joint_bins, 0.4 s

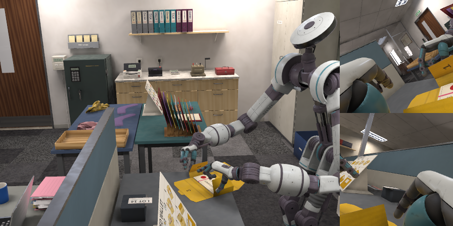R joints 37 29 -32 86 101 -29 -47, 748 -54 858, 25 66 -71, 68 40 62, 15, tips 22 33 153, 23 83 155, 8 54 93. L joints 22 31 -13 102 80 -37 -49, 695 170 885, 44 -43 -79, -56 56 -61, 81, tips 22 9 152, 22 -129 153, 9 -54 93. Torso joints 531. Base. Camera 1187 1667 1714, -19 -94 -28, -98 20 -3

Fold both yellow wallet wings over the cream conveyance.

128 127 126 129 125 130 131 32 127 128 128 128 128 128 128 128 128 128 127 127 127 127 128 128 172 128 128 128 128 128 128 128 128 128 128 128 128 128
